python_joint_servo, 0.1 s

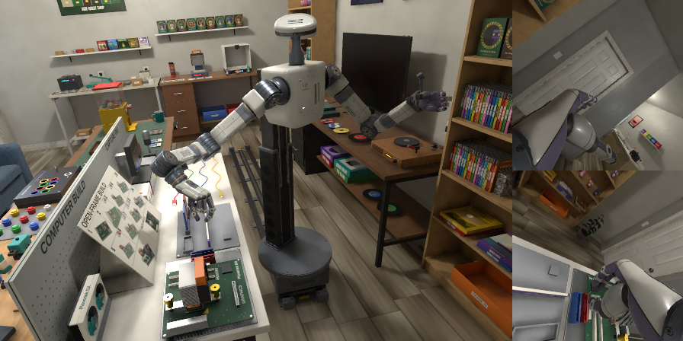R joints -34 47 72 75 90 -90 -91, 230 -720 137, 22 -17 -96, 82 57 8, 21, tips 15 30 124, 23 66 125, 6 65 125, -10 41 66, -21 39 59. L joints 36 17 -17 99 87 -35 43, 621 32 432, -2 -98 17, -98 -1 -19, 96, tips 15 12 123, 21 -106 124, 4 -106 125, -13 -107 122, -28 -104 102. Torso joints 762. Base. Camera 1053 -1179 740, -68 59 -43, 68 73 -8
right.servo_j([-0.599, 0.825, 1.259, 1.308, 1.578, -1.567, -1.590])
right.gripper.move(0.021)
right.move_thumb(0.015, 0.030, 0.124)
right.move_index(0.023, 0.066, 0.125)
right.move_middle(0.006, 0.065, 0.125)
right.move_ring(-0.010, 0.041, 0.066)
right.move_little(-0.021, 0.039, 0.059)
left.servo_j([0.633, 0.290, -0.294, 1.720, 1.520, -0.613, 0.756])
left.gripper.move(0.096)
left.move_thumb(0.015, 0.012, 0.123)
left.move_index(0.021, -0.106, 0.124)
left.move_middle(0.004, -0.106, 0.125)
left.move_ring(-0.013, -0.107, 0.122)
left.move_little(-0.028, -0.104, 0.102)
torso.move(0.762)
base.move(0.000, 0.000, 0.000)

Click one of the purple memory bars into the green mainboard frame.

right.servo_j([-0.627, 0.821, 1.232, 1.220, 1.654, -1.731, -1.834])
right.gripper.move(0.024)
right.move_thumb(0.015, 0.027, 0.124)
right.move_index(0.024, 0.066, 0.126)
right.move_middle(0.006, 0.066, 0.126)
right.move_little(-0.021, 0.039, 0.060)
left.servo_j([0.634, 0.289, -0.295, 1.719, 1.519, -0.612, 0.757])
